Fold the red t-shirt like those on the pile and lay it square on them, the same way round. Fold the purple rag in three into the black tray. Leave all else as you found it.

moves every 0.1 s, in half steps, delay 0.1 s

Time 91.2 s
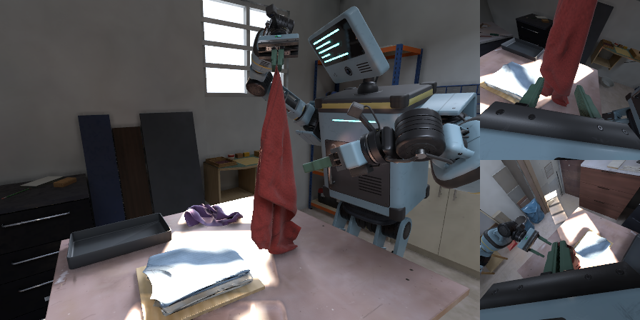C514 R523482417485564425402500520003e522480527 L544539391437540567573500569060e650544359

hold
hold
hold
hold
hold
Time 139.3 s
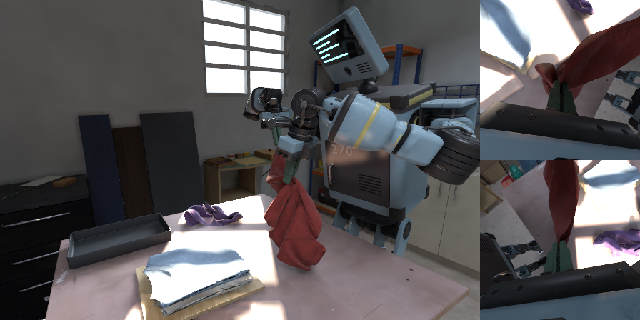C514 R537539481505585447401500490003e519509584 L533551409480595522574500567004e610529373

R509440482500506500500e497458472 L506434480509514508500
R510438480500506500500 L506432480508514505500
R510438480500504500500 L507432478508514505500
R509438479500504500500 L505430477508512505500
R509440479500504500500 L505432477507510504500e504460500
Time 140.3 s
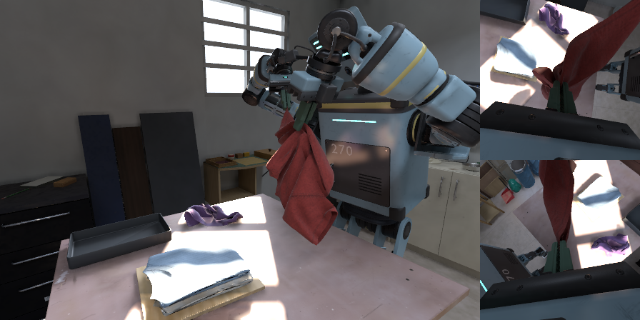C514 R542505470501585447400500499003e519488567 L537513396478588542588500548004e613508373

R508444481500504500500 L506438480507512504500e499450516
R508448484500504500500 L506444483507510504500e498454518
R506460487 L505454484505506503500e494466517
R504470491499502502500 L503466488503504502500e493476515
R500486496 L500484496
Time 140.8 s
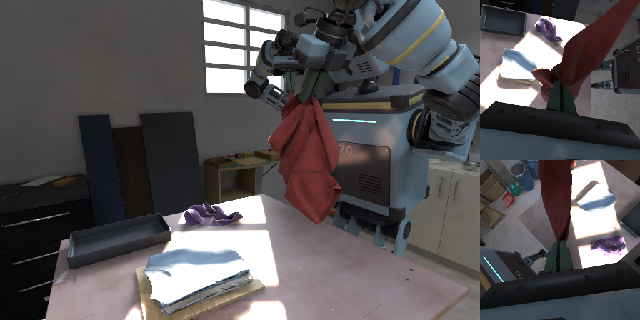C514 R544493466499585447400500502003e522480560 L538499392478585548591500540004e612497378

R501494498
L500498500500502500500
hold
hold
hold
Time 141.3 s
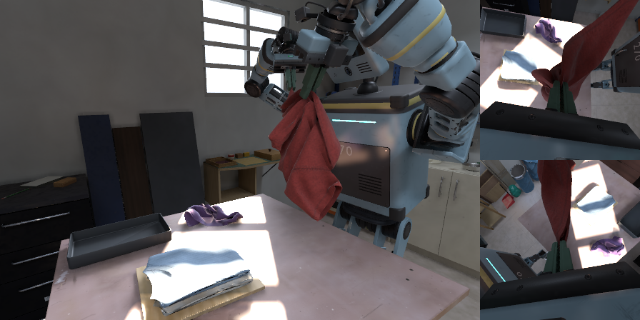C514 R544492466498585447400500502003e522480560 L538499392479585549592500539004e611497378

hold
hold
hold
hold
hold
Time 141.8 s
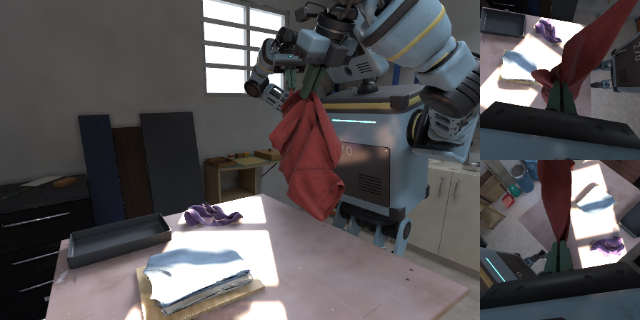C514 R544492466498585447400500502003e522480560 L538499392479585549592500540004e611497378

hold
hold
hold
hold
hold
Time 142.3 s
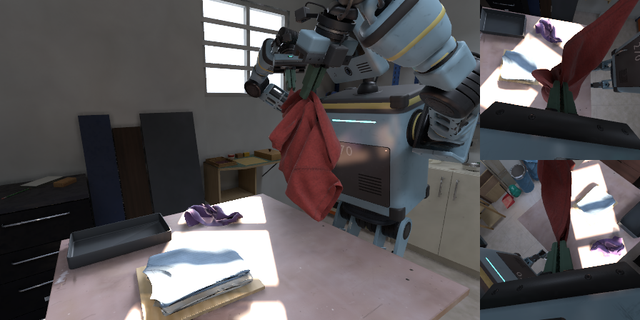C514 R544492466498585447400500502003e522480560 L538499392479585549592500540004e611497378

hold
hold
hold
hold
hold
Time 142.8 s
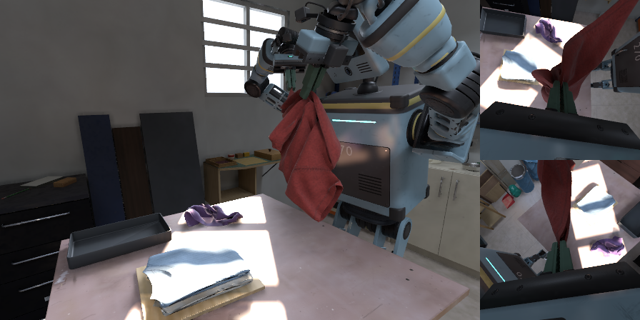C514 R544492466498585447400500502003e522480560 L538499392479585549592500540004e611497378

hold
R501516503 L502514501498500499500
R500532504500498500500 L504532505497498498500
R498548506498496499500 L506548506495498497500
R497558508498494499500 L508558505494498498500
R499568509500494500500e488532526 L510568507492498497500
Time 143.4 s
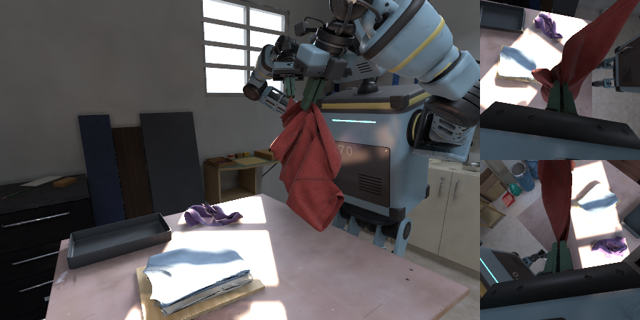C514 R544502467500584446400500500003e519486563 L539509393480587545591500541004e614504373

R499574509500494500500e491530525 L512574508492496495500
R499578509500494500500 L511576509492496495500e521536478
R498580511500492500500 L511580509492498495500e523534479
R498578511498492499500 L511576509491498496500
R498578511498494499500 L512580508492498495500
